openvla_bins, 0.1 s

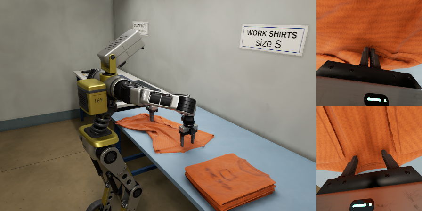R 182 234 1442, -2 94 34, 86 -16 48, 70. L -49 108 1767, 2 96 28, -51 -23 83, 6. Base. Camera 724, 2 -94 -34

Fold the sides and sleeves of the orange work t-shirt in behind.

128 128 128 128 128 128 162 128 128 128 128 128 128 17 128 128 128
